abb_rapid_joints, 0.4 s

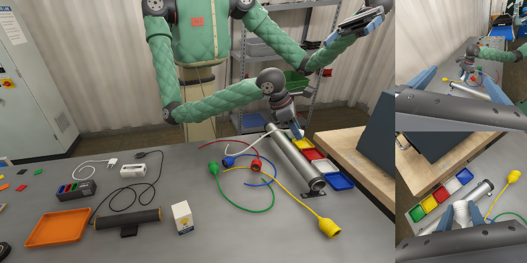R joints 34 5 -33 96 -148 89 -12, 829 95 175, 32 43 -85, 80 -60 0, 35. L joints 26 40 -2 114 99 -75 121, 737 292 447, 32 -89 -33, -91 -19 -38, 110. Torso joints 864. Camera 1271 -372 571, -81 20 -54, 29 95 -8
T_ROB_R: MoveAbsJ [33.9,5.1,-33.0,95.8,-147.8,88.6,-11.6], vmax, fine, tool0;
T_ROB_R: g_MoveTo 34.9;
T_ROB_L: MoveAbsJ [26.3,40.4,-1.9,113.5,99.2,-74.9,120.7], vmax, fine, tool0;
T_ROB_L: g_MoveTo 110.0;
Set_torso [863.7];

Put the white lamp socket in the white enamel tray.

T_ROB_R: MoveAbsJ [37.2,2.7,-39.8,86.0,-146.9,82.7,-11.8], vmax, fine, tool0;
T_ROB_R: g_MoveTo 28.7;
T_ROB_L: MoveAbsJ [26.3,40.4,-2.0,113.7,99.1,-74.9,120.8], vmax, fine, tool0;
